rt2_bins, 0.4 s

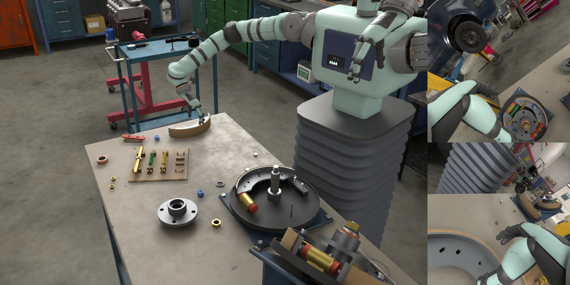R 312 -517 69, 0 0 -100, 2 100 0, 68, tips 12 -1 104, 20 79 105, 5 79 105. L 444 278 528, 0 1 -100, -100 0 0, 81, tips 13 10 103, 18 -89 104, 3 -90 105. Base. Camera 1151 668 814, -53 -68 -51, -77 63 -3

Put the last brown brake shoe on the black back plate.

0 128 127 108 128 128 128 39 128 128 128 128 128 128 128 128 128 128 128 128 128 128 128 0 128 128 128 128 128 128 128 128 128 128 128 128
